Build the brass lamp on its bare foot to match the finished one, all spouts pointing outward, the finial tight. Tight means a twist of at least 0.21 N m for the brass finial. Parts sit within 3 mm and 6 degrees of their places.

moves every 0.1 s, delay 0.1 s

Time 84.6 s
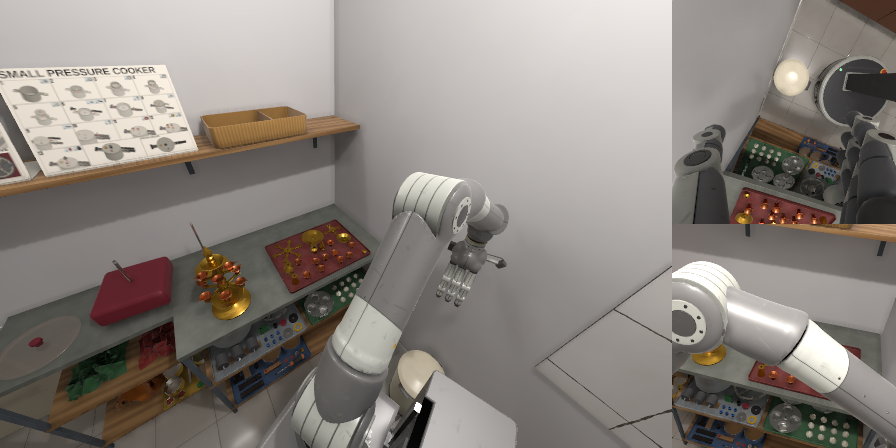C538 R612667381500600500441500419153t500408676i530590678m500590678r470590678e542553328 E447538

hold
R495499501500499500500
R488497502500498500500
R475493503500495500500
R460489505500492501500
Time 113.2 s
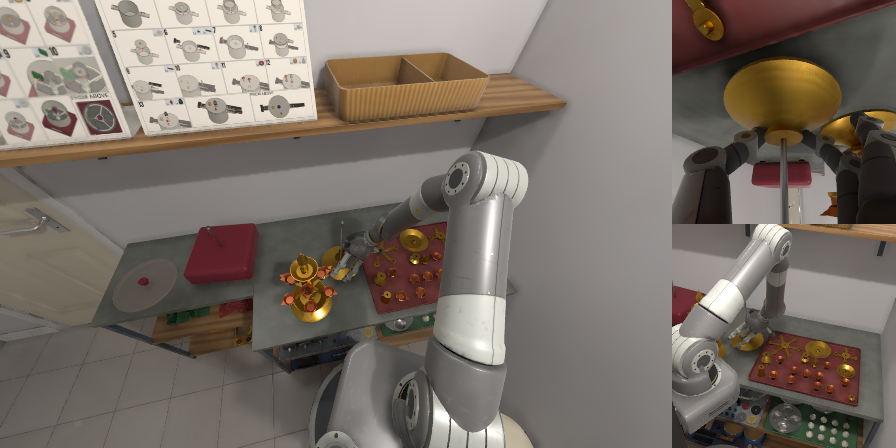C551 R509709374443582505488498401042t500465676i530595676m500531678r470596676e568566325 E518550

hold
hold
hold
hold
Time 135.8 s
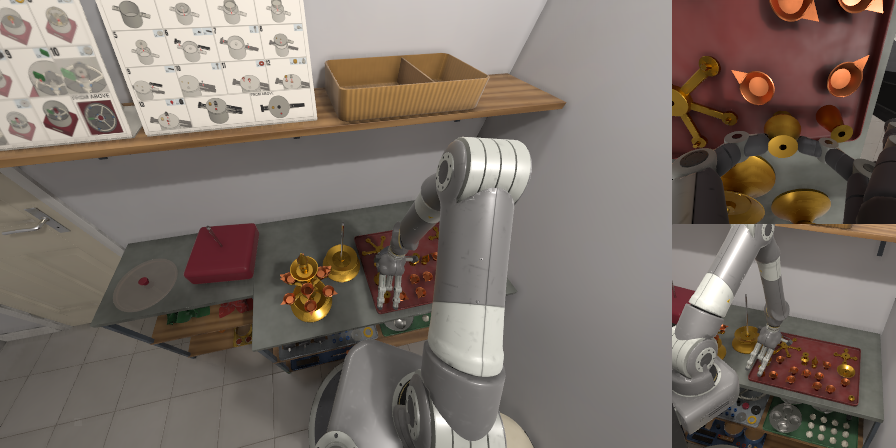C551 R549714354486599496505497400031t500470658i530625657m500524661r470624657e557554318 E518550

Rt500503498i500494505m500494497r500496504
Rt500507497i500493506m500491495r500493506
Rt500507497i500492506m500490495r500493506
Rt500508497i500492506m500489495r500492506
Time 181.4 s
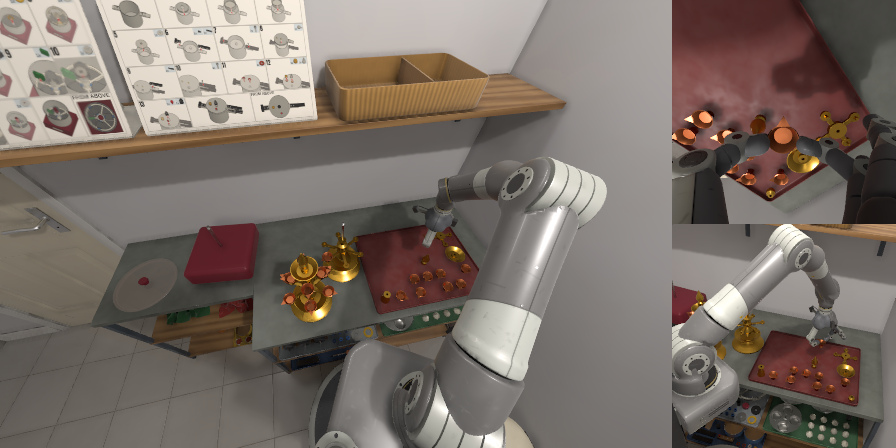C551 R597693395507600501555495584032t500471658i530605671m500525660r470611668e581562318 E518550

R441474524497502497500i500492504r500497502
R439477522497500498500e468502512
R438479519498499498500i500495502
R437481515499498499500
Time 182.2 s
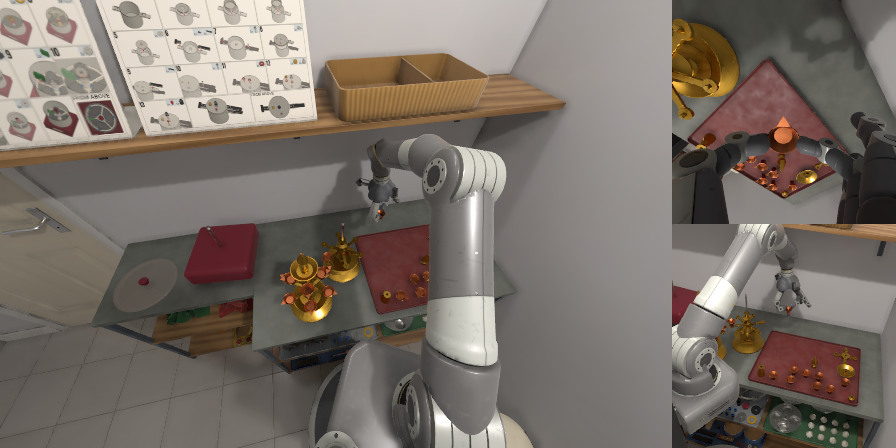C551 R542674409513599496551497586031t500471658i530595675m500525660r470605672e551562324 E518550

R435491485500492503500
R437495478501491504500e484489491
R440499472502491504500e488487489
R444505465502492505500
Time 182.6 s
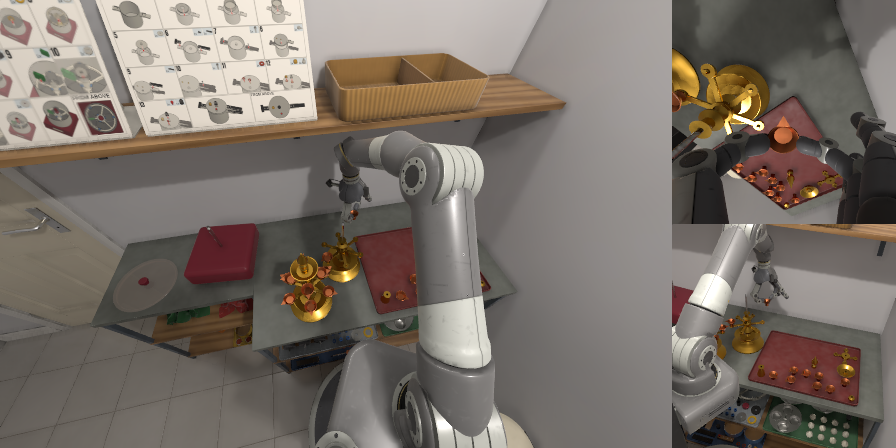C551 R514671401509600499540497592031t500471658i530595675m500525660r470605672e543557320 E518550

R448510461501493506500
R459517463501495506500
R472521470501497504500
R485520482500499503500
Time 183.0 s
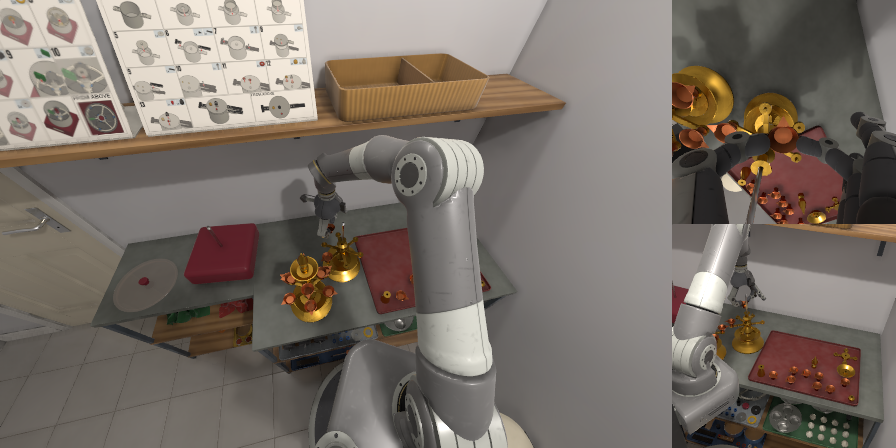C551 R493677385502600502531498595031t500471658i530595675m500525660r470605672e539553317 E518550

R495516493
R500510499
hold
hold
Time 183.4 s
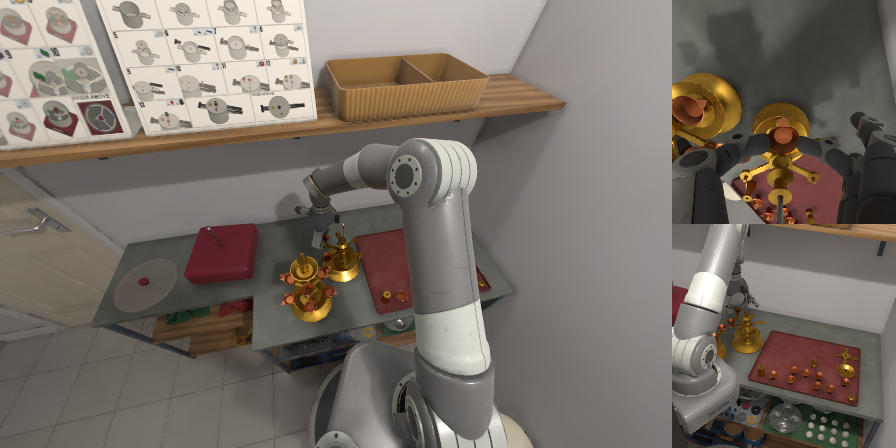C551 R490683382500600502531498595031t500471658i530595675m500525660r470605672e538555318 E518550

hold
hold
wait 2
R500504499500502500500
R500509499500504500500
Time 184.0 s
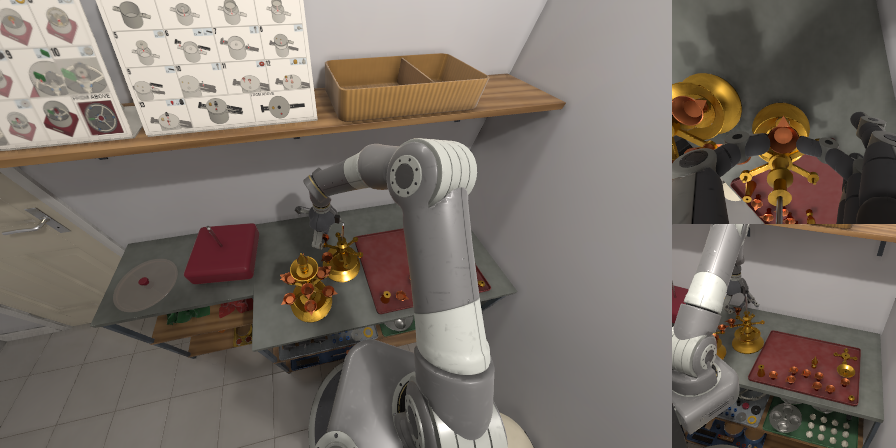C551 R490684382500600502532498595031t500471658i530595675m500525660r470605672e538555318 E518550

R499511500500503500500
R499509500
R500505500
hold
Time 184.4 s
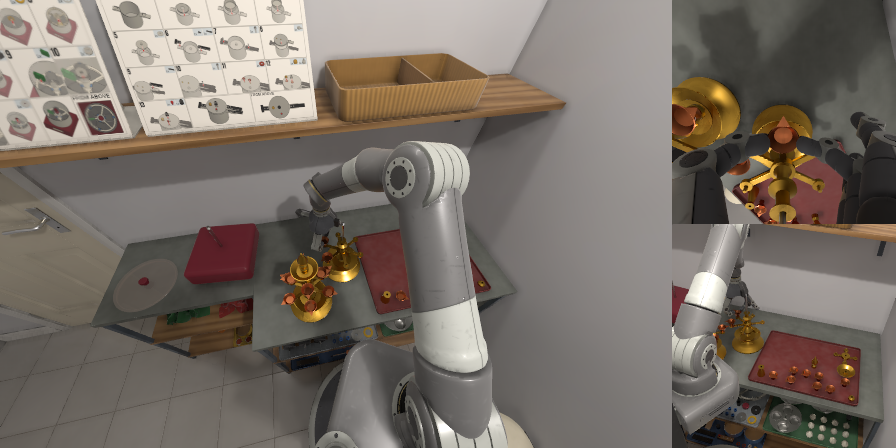C551 R490688382500600501535499594031t500471658i530595675m500525660r470605672e537557319 E518550

R501500500
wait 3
Rt500503499m500494498r500502499
R500499500t500500501m500499500r500501500
R500498500t500498500m500502500
R500498500t500497500m500503500
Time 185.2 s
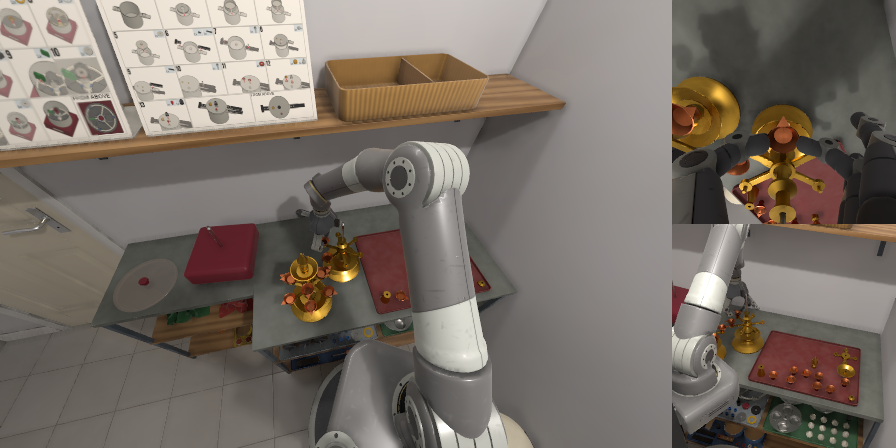C551 R490687382500600502535499594032t500470659i530595675m500525661r470605672e537557319 E518550

R500498500t500496499m500505500
R500497500t500493500i500508496m500508500r500506496
R500492500t500495500i500515492r500512492
R502484499500501500500t500497500i500521488r500510493
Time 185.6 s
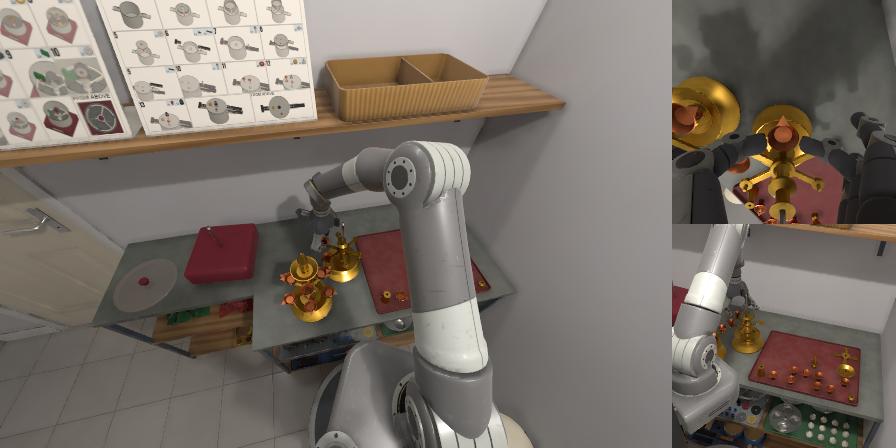C551 R490686382500600502535498594043t500466658i530599674m500532661r470606671e537556318 E518550

R508472498i500516490r500513490
R517464496500501499500i500512491
R534468490500501498500i500509493r500509493
R550478484499501498500
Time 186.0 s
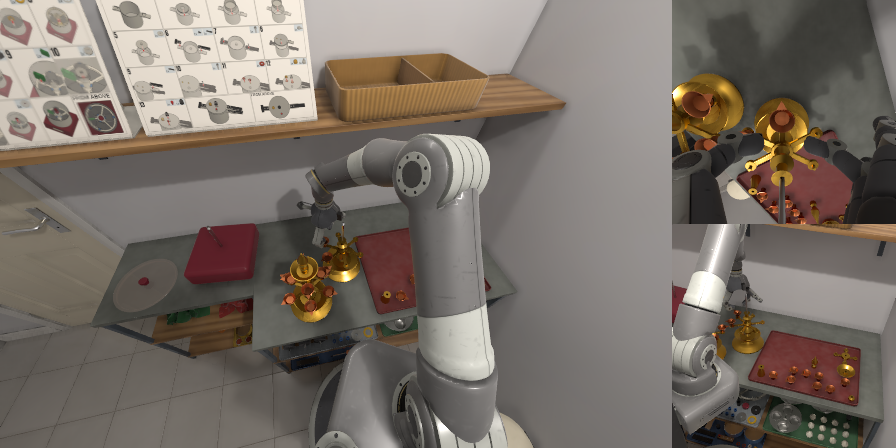C551 R496674380501600502536497593048t500464658i530619661m500535661r470619662e542547310 E518550

R559490480499499498500i500504497r500505496e528480476
R563499478499495498500
R564507477499491498500
R563512477500488498500
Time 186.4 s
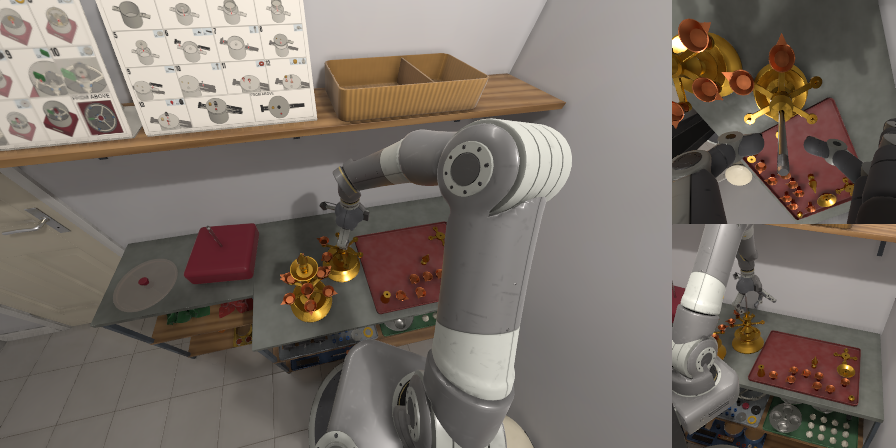C551 R522670372504600502531497595048t500464658i530625657m500535661r470623658e554539299 E518550

R562516478500485499500r500502498
R562519479500482499500
R562522482500480500500
R561524485500479500500r500503497
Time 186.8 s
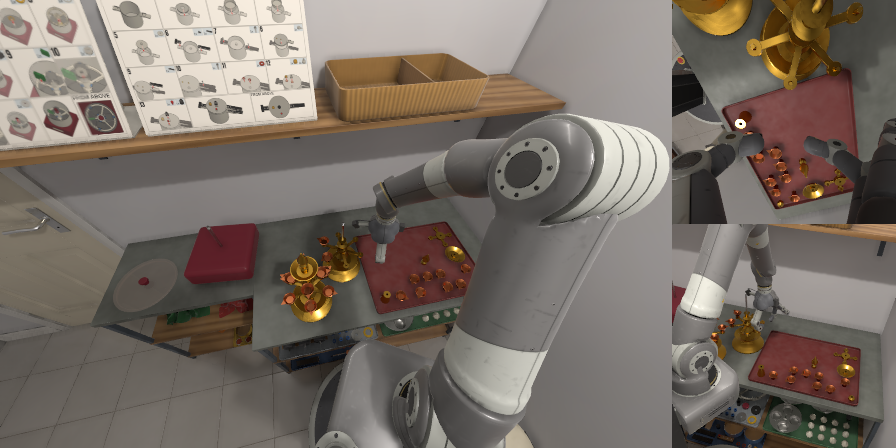C551 R549678362504600504506496600048t500464658i530625657m500535661r470623659e566537294 E518550

R562528488500478500500
R561531492500478501500e545517504
R560532495500478501500e550523505
R558533498500479501500e549526505
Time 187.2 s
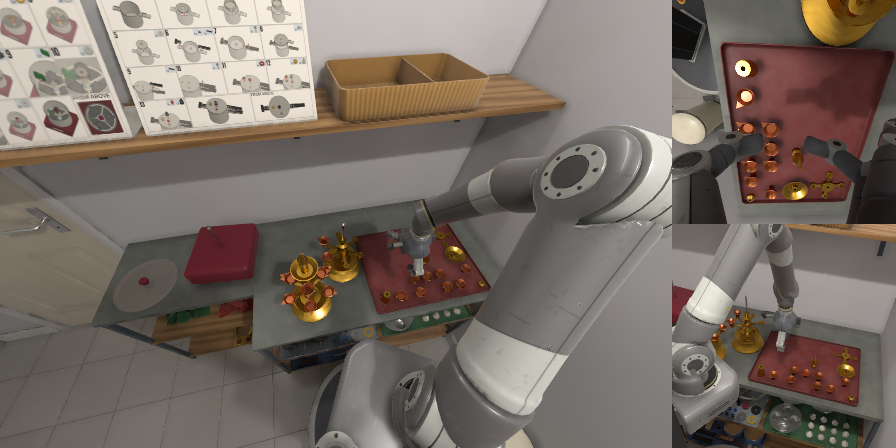C551 R576690358501600505473496596048t500464658i530625657m500535661r470622659e585544296 E518550

R552532500500482501500e544528505
R543530502500485501500e537528504
R529524502500490501500e525522505
R516519501501494500500e514516506
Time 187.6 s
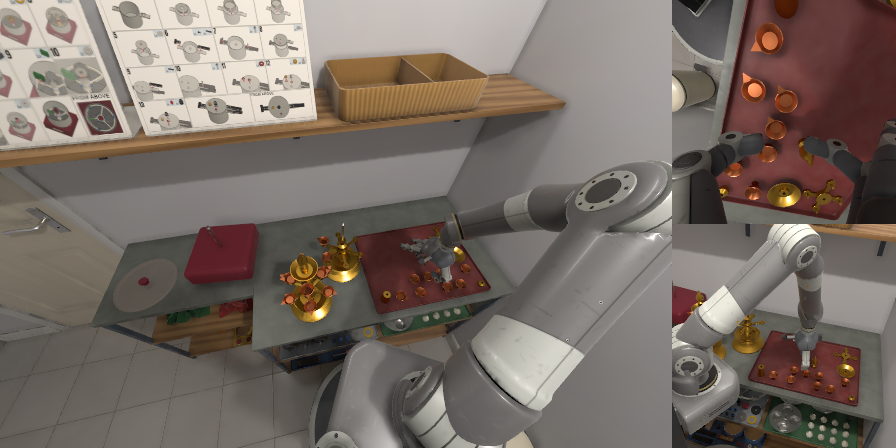C551 R597704358497600504448495586048t500464658i530625657m500535661r470622659e602556298 E518550

R507516501
R502515501
R500509500
hold
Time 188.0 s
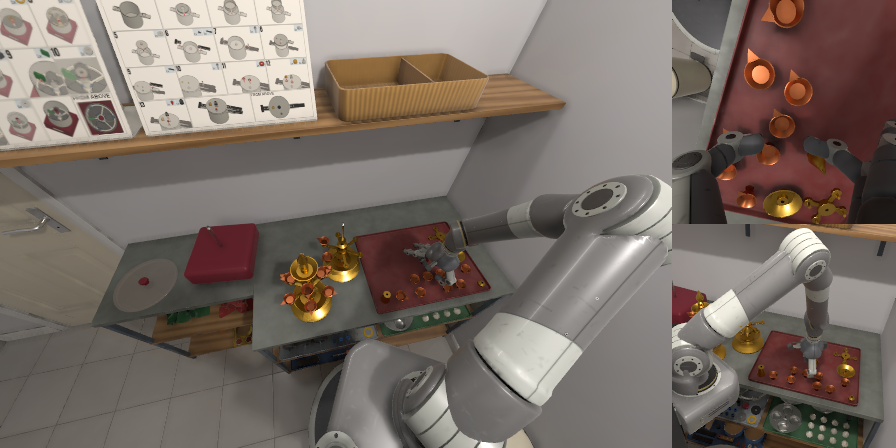C551 R600712359497600504445494584048t500464658i530625657m500535661r470622659e604561301 E518550

hold
hold
hold
hold
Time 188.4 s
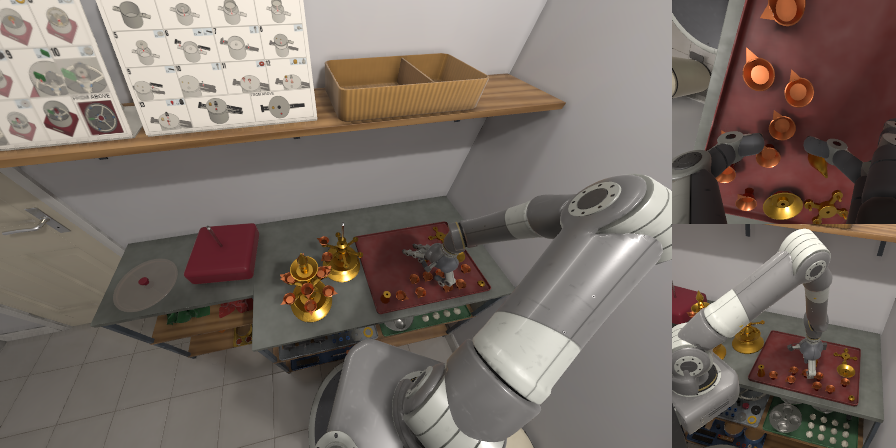C551 R600712359497600505446494584048t500464658i530625657m500535661r470622659e604560301 E518550

hold
R500509500
R500517501
R499521501
R499518501
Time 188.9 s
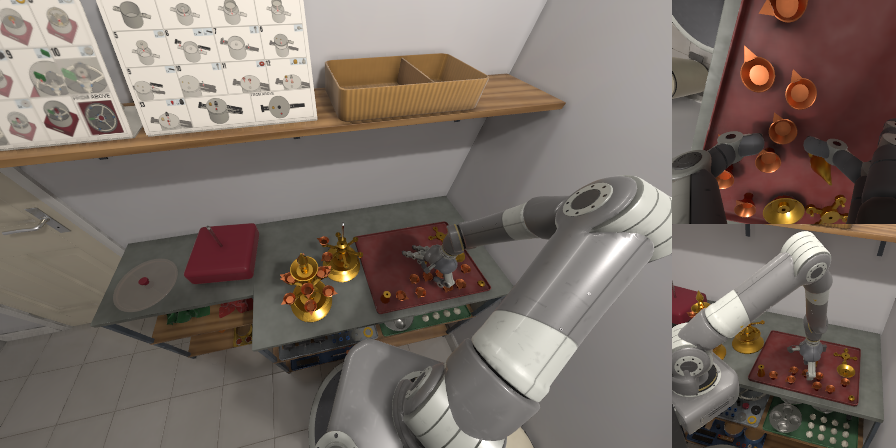C551 R600716359497600505446494584048t500464658i530625657m500535661r470622659e604564304 E518550

R500511500
R500503500500499500500
hold
hold
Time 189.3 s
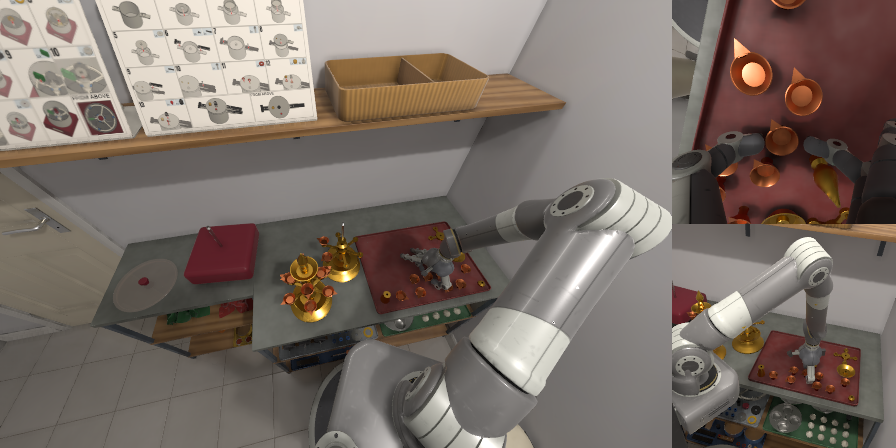C551 R600720359497600504445495583048t500464658i530625657m500535661r470622659e605566306 E518550

R500500500t500503500m500496500r500502498
Rt500504500
hold
Rt500505500m500494500r500503497
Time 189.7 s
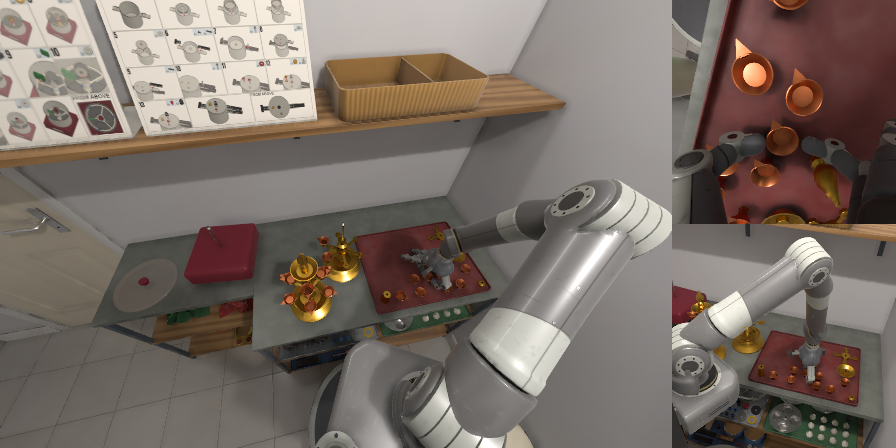C551 R600720359497600504445495583041t500467658i530625657m500531661r470621660e605566306 E518550

Rt500506500
Rm500494500
Rt500501499m500497498r500503497
Rt500502498i500497502m500494497r500501499
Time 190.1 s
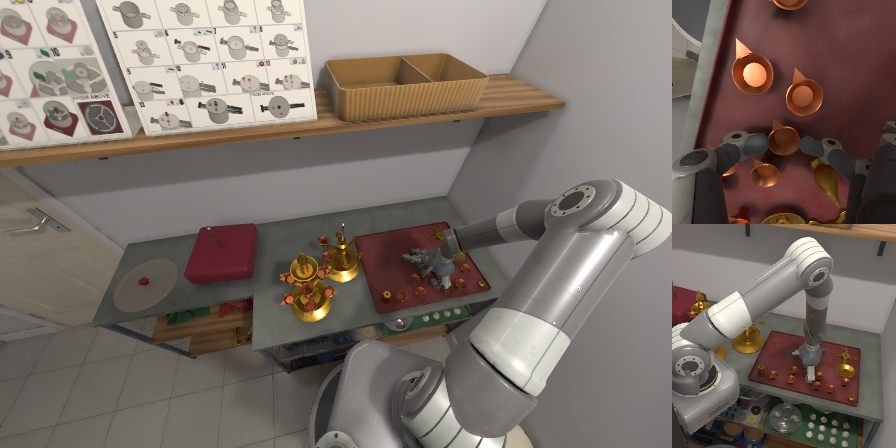C551 R600720359497600504445494583036t500470659i530625657m500529661r470621661e605566306 E518550

R500500500i500495504r500499501
R500494500t500503498i500495504r500498501
R500485501500501500500t500503499i500492506r500499501
R497471506500504499500t500503499i500492506m500495498r500498501
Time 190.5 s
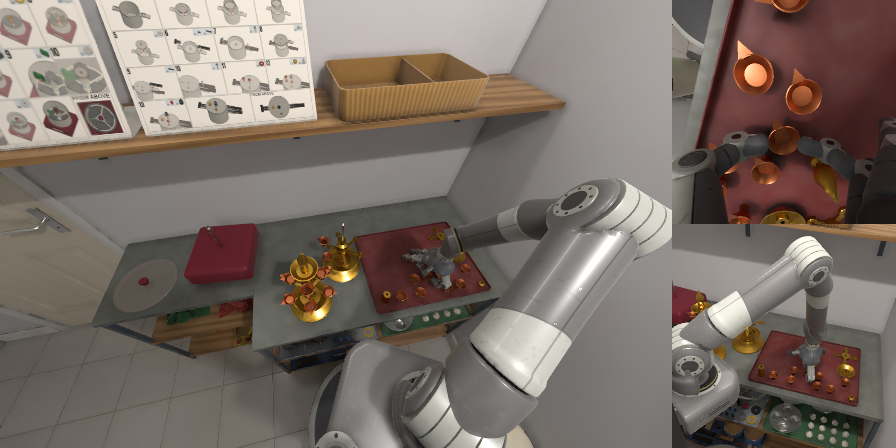C551 R600717359497600505446494584033t500470657i530618662m500527660r470618663e604564304 E518550

R493460513500508499500t500504499i500492506m500494498r500494504
R482456524500517498500i500492505m500493498
R471456532500527498500t500505498i500492505m500492497r500492505
R460459534500533498500t500505498i500492505m500491496r500492505
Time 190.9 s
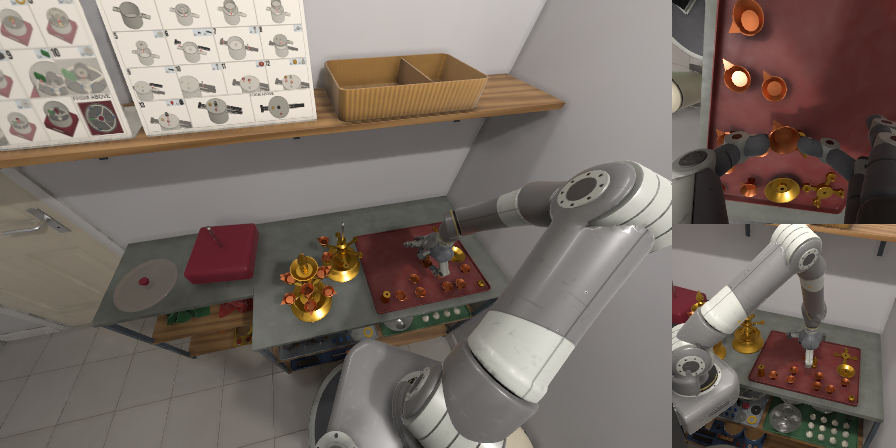C551 R593699369501600506469495595032t500471657i530608669m500526660r470612667e592553303 E518550

R454462532499536499500t500506498i500492505m500490496r500492505
R451465528499538500500i500492504r500492505
R447468524499539501500r500492505e462491507
R444471521500539501500i500495502r500493504e464494506
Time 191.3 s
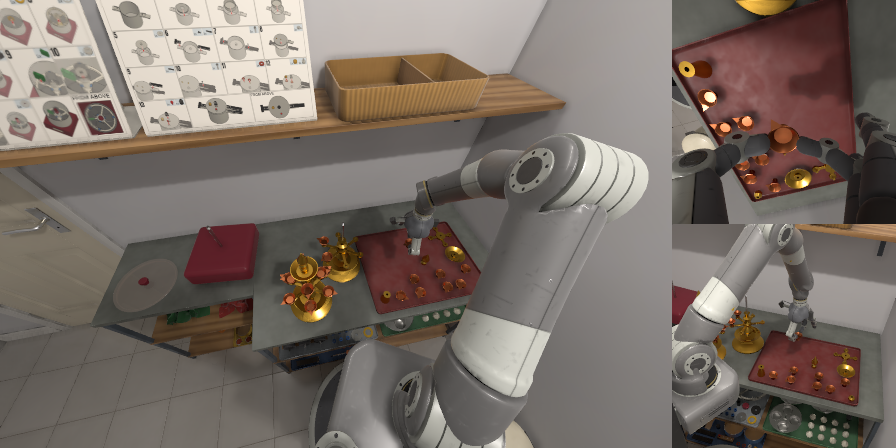C551 R571683381504600503526496596032t500471658i530598674m500525660r470602673e573547306 E518550

R442474519500540501500
R439478517500541502500
R438481515501541502500
R437486513501542501500i500498501r500498500
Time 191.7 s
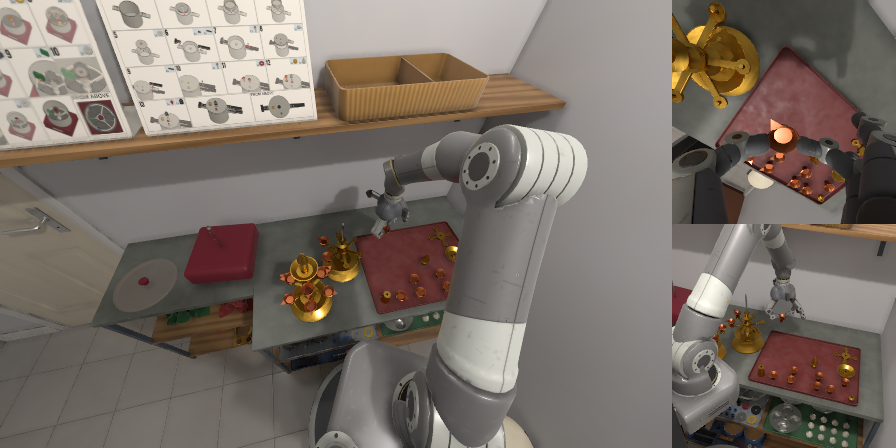C551 R544673388503600501578497562032t500471658i530596675m500525660r470598675e556546309 E518550

R436491511501542501500
R435500510501542501500r500498501
R437508510501540501500
R448519508500533501500
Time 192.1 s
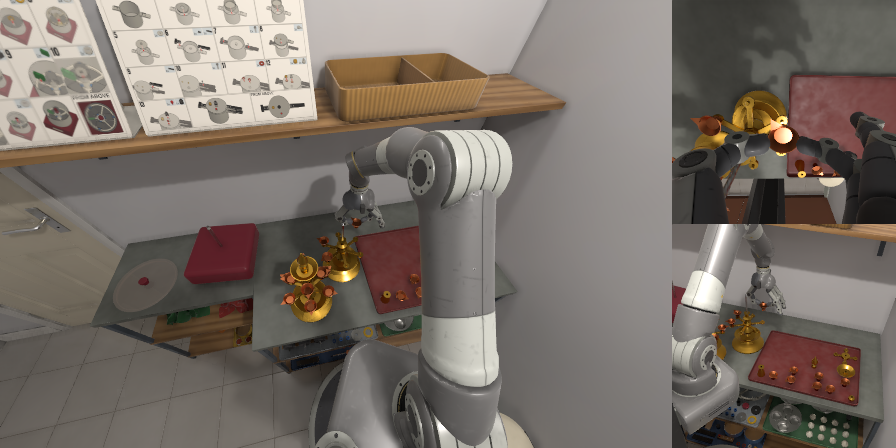C551 R516672393502600500600498503031t500471658i530595676m500525660r470595676e538550313 E518550

R462527505500524501500
R480525503500513501500e489516513
R494518501
R501509500
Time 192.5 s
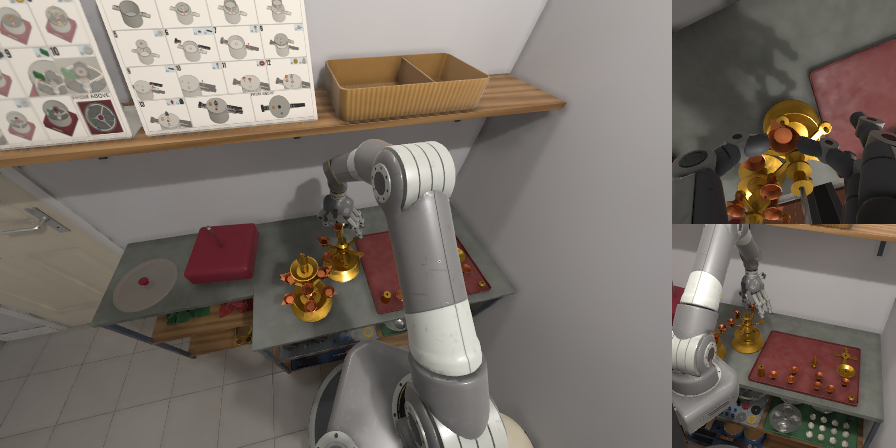C551 R505682394502600499598498479031t500471658i530595676m500525660r470595677e532557318 E518550

R501502500501500500500
hold
hold
hold
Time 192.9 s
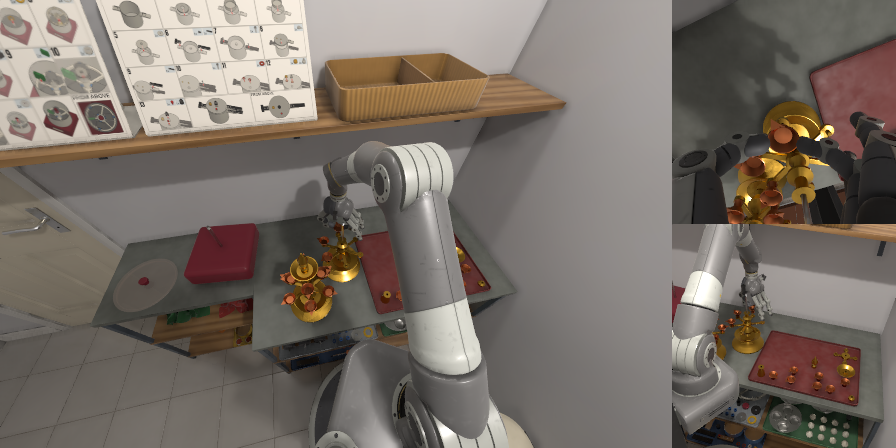C551 R505683394502600500598498479031t500471658i530595676m500525660r470595677e531557318 E518550

hold
R500500499
hold
hold
hold
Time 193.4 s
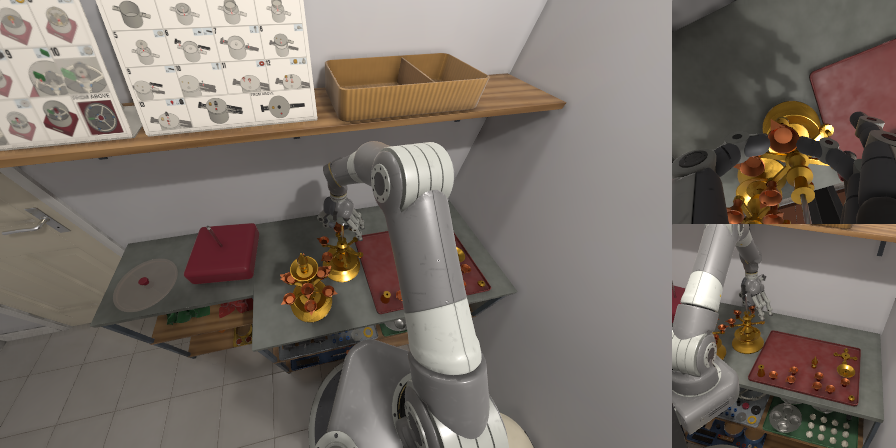C551 R505683394502600500598498479031t500471658i530595676m500525660r470595677e531557318 E518550

R500502500499505500500
R499504500499508501500
R499506500499506501500
R500507500500503500500
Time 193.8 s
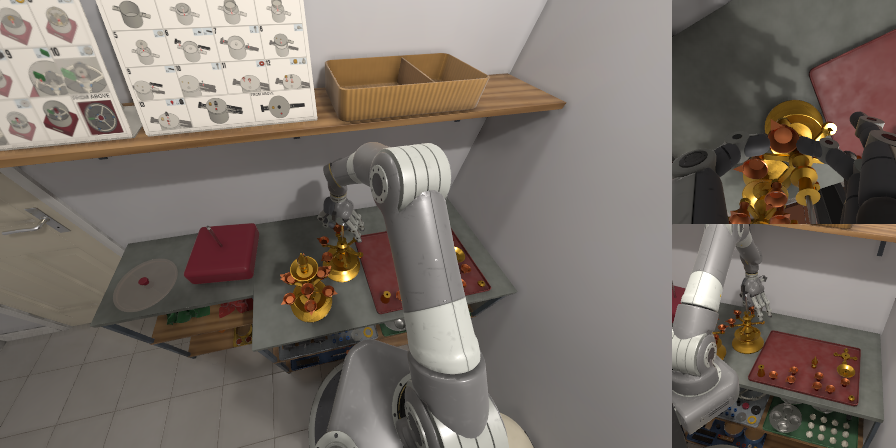C551 R505685394501600498596499472031t500471658i530595676m500525660r470595677e531558319 E518550

R500508500
R500507500500501500500
hold
R500501500
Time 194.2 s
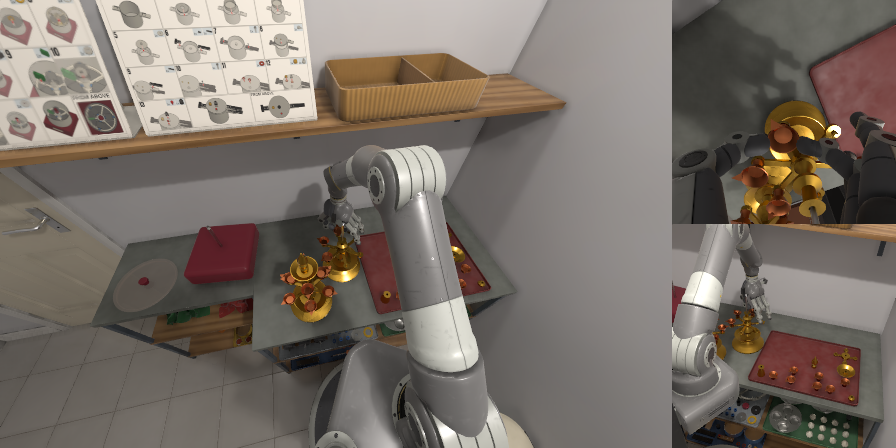C551 R505688394501600498595499470031t500471658i530595676m500525660r470595677e530560320 E518550

hold
hold
Rt500503499m500495499
R501499500t500499500m500499500
R501498500t500498500m500502500
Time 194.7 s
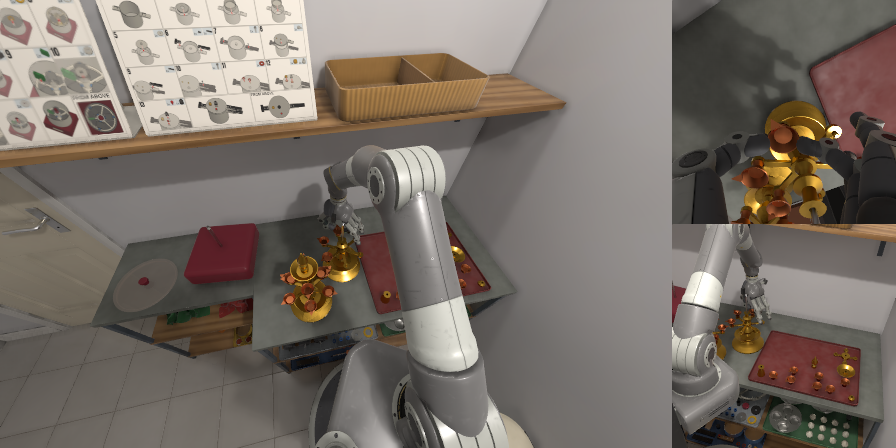C551 R505688394501600499595499470032t500471658i530595676m500525660r470595677e530560320 E518550

R500498500t500497500m500503500
R500498499t500496500m500505500
R500497499t500494500i500509496m500507500r500508496
R500491500i500517491r500517491
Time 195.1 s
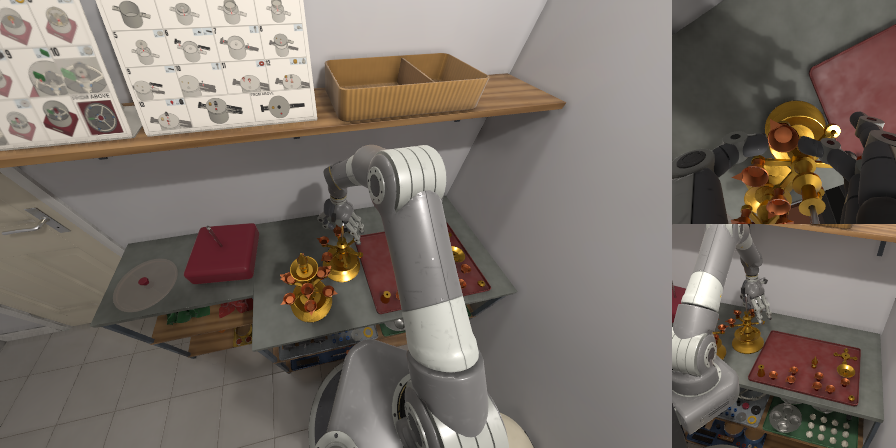C551 R505687394501600499595499470038t500468658i530595676m500529660r470595676e530559320 E518550

R502483501500499500500i500517490r500518489
R508472503500495500500i500516489r500515490
R518466504499490500500i500514489m500501500r500512491
R537473508499479500500i500511492r500511491
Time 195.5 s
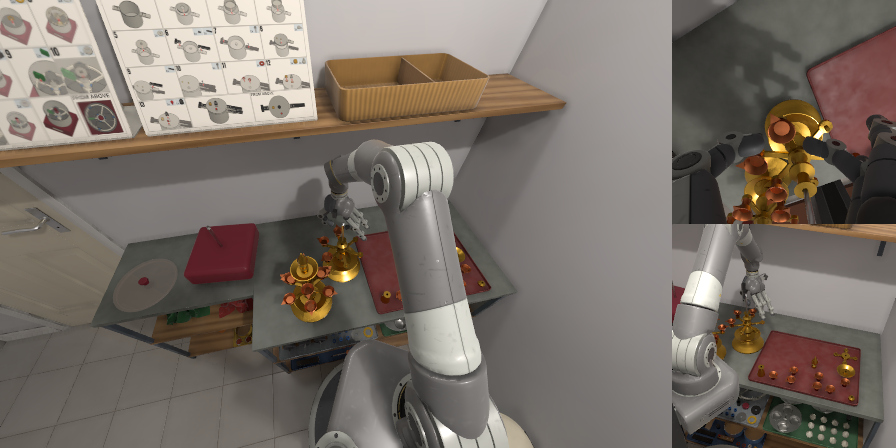C551 R507677395501600499597499475047t500464658i530615664m500534660r470615665e534554316 E518550

R553485509499468500500i500507495
R561498506498461499500r500504496
R561507499498457499500r500502498
R557513491499454499500i500501499e539497497
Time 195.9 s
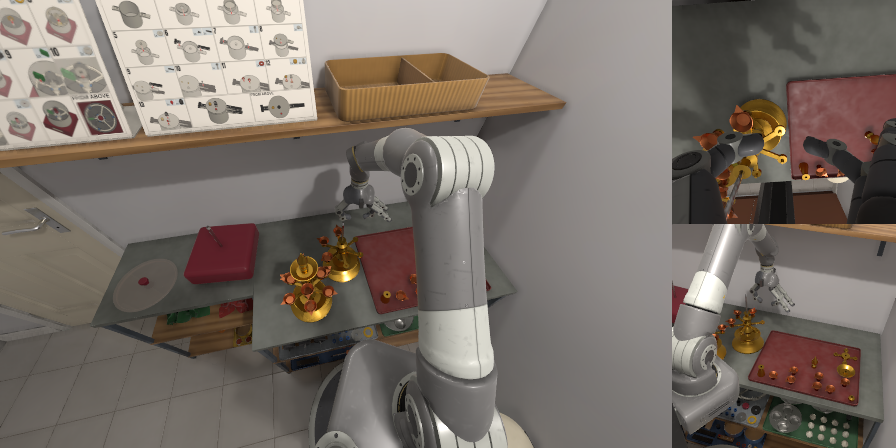C551 R530673398503600498597498526047t500464658i530624658m500534660r470624658e548553316 E518550

R555515484500452499500
R553517478500450499500
R548520472500449499500
R544523466501448500500
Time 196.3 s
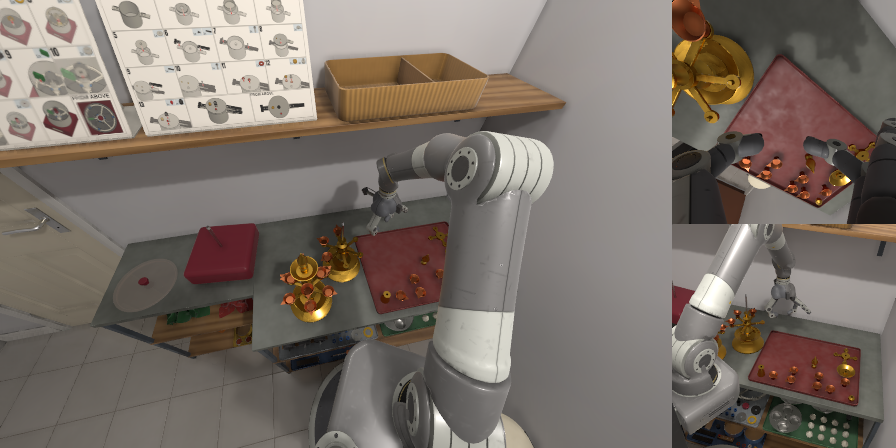C551 R554680391505600501552497585047t500464658i530623658m500534660r470624657e565550312 E518550

R541524461501448501500
R539525458500448501500
R536529456500448501500e545504482
R533533457500450502500e548510484
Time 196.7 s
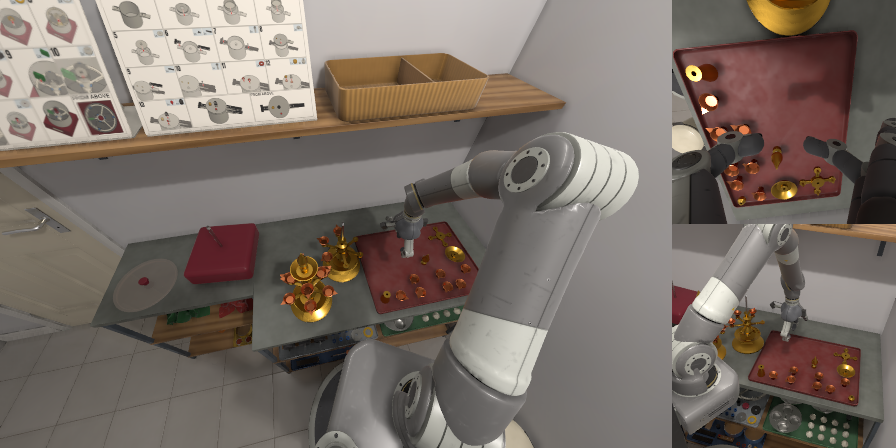C551 R572691373502600505474496596047t500464658i530623658m500534660r470624657e583549304 E518550

R530533461500454502500e544515487
R524530468499462502500e537517491
R516524478499475501500e525515497
R509519489499486500500e514512502
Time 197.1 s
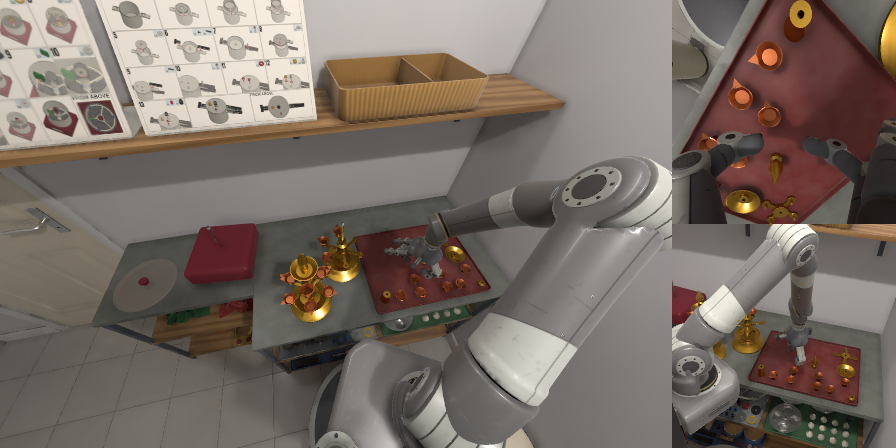C551 R584705358495600504421494561047t500464658i530623658m500534660r470624657e599555300 E518550

R504517495
R501514499
R500507500
R500502500
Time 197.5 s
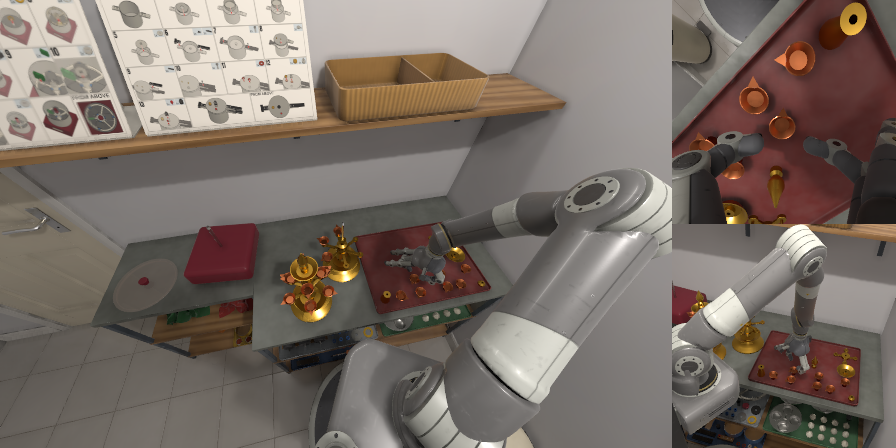C551 R585711356495600503417494555047t500464658i530623658m500534660r470624657e601559302 E518550

hold
hold
hold
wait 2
R500508500
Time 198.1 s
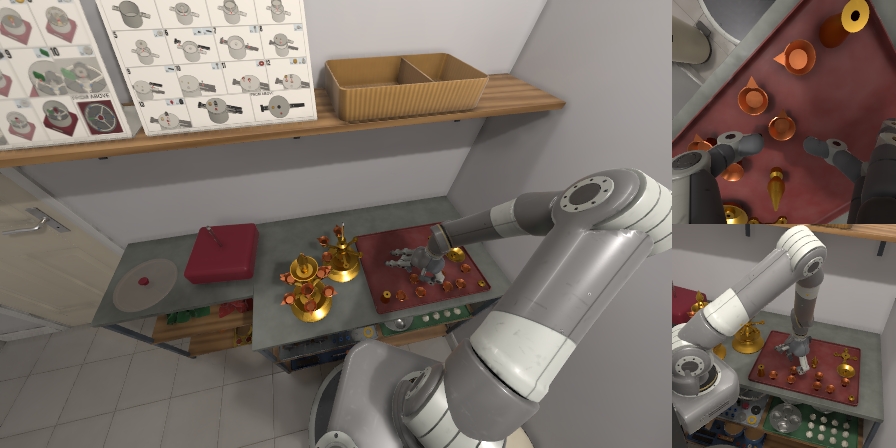C551 R585712356495600503417495555047t500464658i530623658m500534660r470624657e601559302 E518550

R499517500
R499520500
R500517500
R500510500
